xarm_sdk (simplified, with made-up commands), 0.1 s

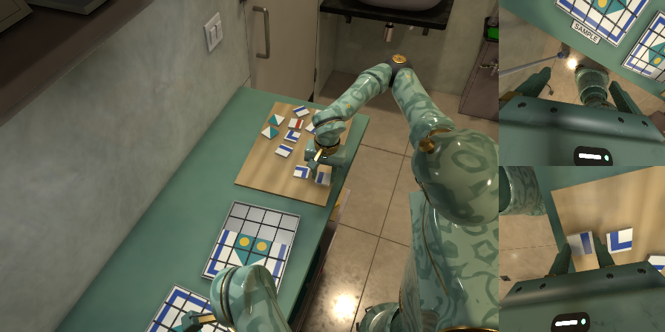R 378 -310 883, 0 1 -100, 99 -15 0, 43. L 477 250 1087, 1 0 -100, 1 -100 0, 110. Base. Camera 391 454 1801, 17 -64 -75, -98 -18 -8
right.set_servo_cartesian([377.7, -310.4, 882.6, -180.0, -0.5, 81.3])
right.set_gripper_position(333)
left.set_servo_cartesian([476.7, 250.0, 1087.0, 179.9, -0.6, 0.6])
left.set_gripper_position(850)
base.move(0.0, 0.0, 0.0)

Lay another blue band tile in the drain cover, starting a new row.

right.set_servo_cartesian([386.7, -302.9, 898.1, -180.0, -0.5, 81.3])
right.set_gripper_position(302)
left.set_servo_cartesian([476.7, 250.2, 1087.1, 179.9, -0.6, 0.6])
base.move(0.1, 0.0, 0.0)
